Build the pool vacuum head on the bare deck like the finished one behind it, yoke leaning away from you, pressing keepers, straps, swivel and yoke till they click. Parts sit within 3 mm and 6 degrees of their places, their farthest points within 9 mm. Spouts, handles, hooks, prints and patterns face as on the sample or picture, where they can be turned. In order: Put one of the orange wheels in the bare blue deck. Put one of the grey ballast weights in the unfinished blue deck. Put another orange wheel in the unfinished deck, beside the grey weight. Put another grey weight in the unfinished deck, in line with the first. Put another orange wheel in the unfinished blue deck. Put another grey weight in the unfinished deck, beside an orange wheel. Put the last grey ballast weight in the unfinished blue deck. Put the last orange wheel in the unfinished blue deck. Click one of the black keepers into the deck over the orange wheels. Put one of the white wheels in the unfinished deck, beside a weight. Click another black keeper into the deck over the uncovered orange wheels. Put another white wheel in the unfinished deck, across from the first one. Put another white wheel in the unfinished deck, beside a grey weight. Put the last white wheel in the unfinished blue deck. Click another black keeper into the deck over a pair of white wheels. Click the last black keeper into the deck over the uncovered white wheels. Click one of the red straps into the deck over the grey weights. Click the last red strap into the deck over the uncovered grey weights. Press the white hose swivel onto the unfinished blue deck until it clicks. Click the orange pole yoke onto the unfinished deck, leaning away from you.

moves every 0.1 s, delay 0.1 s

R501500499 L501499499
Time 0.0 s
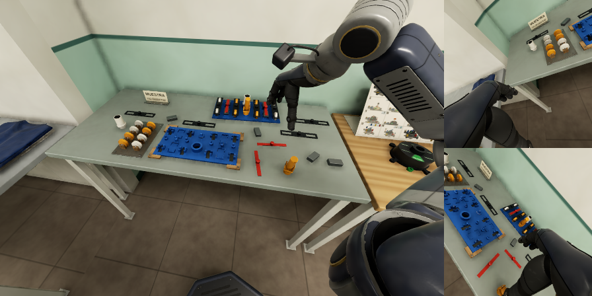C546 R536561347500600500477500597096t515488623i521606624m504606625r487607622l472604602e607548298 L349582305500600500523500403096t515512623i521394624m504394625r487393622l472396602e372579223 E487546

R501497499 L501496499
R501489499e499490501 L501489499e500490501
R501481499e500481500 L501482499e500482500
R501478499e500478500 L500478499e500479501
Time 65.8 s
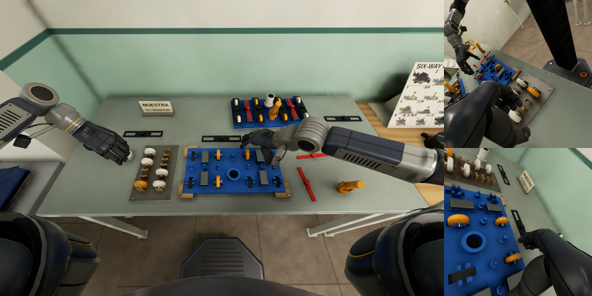C555 R531628337499600502432498573096t515488623i522605624m504607625r488607621l472604602e617565278 L405619325500600501408500539040t515481624i521426626m504426626r487425621l473423610e372558264 E500555

R557499519500529499500e508505475 L516500487500533501500e506497520
R557499520500529499500e506504480 L516500487499533500500e507494520
R556499520500529500500e503504486 L516501486499532500500e508485521
R556500520500530500500e502504491 L516502486500532500500e508482521
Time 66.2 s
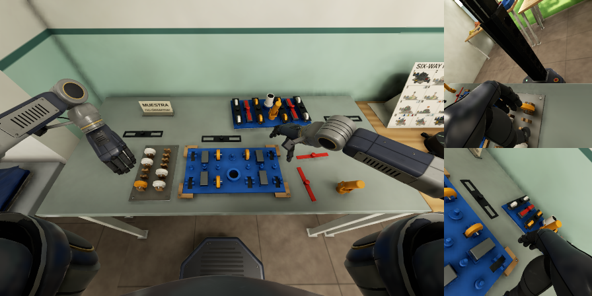C555 R553627345500600502466498594096t515488623i522605624m504607625r488607621l472604602e621566266 L411619320500600501434499575040t515481624i521426626m504426626r487425621l473423610e374556273 E500555

R557500520500530499500e500504496 L516503486500532500500e512480521
R557499520500529499500e499504501 L516505487500531500500e511486520
R557499520500529499500e498503506 L513509489500526500500e509497517
R556499520500529500500e497502511 L510512491500520500500e506504513
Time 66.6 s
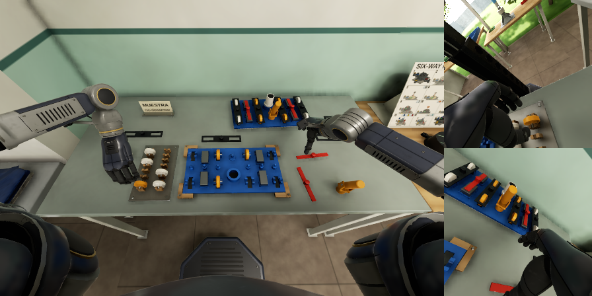C555 R581627355500600501517499599096t515488623i522605624m504607625r488607621l472604602e622568264 L419621314500600501484499599040t515481624i521426626m504426626r487425621l473423610e378548281 E500555

R555499520500529500500e496501515 L505513495500511500500e504507509
R556499520500530499500e494500519 L501512498e503507504
R555501520500529499500e492502523 L499507499
R552504519500527500500e490501527
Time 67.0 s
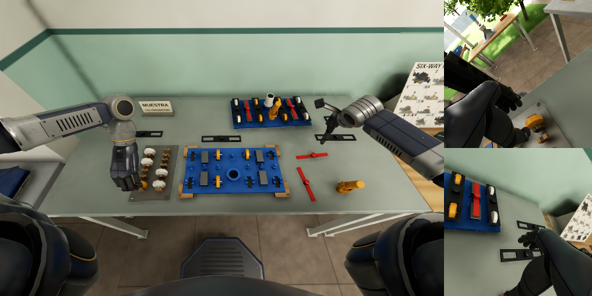C555 R607627365500600500559500581096t515488623i522605624m504607625r488607621l472604602e620569269 L422627312500600501503499600040t515481624i521426626m504426626r487425621l473423610e380550285 E500555

R544508515500523500500
R534511512500518499500
R520512507501511499500
R508510503501505499500
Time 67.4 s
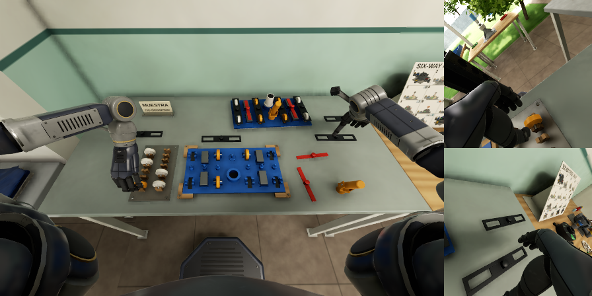C555 R625630371500600499582500557096t515488623i522605624m504607625r488607621l472604602e616570279 L422627312500600501503499600040t515481624i521426626m504426626r487425621l473423610e380551285 E500555

R502505500
hold
hold
L500500499
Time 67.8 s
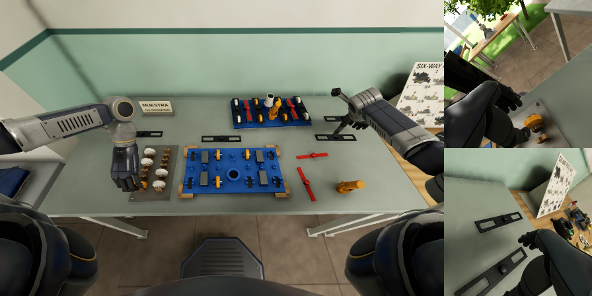C555 R629634373501600500586499551096t515488623i522605624m504607625r488607621l472604602e614572280 L422627312500600501503499600040t515481624i521426626m504426626r487425621l473423610e380551285 E500555

hold
hold
R498499500
R498498500
hold
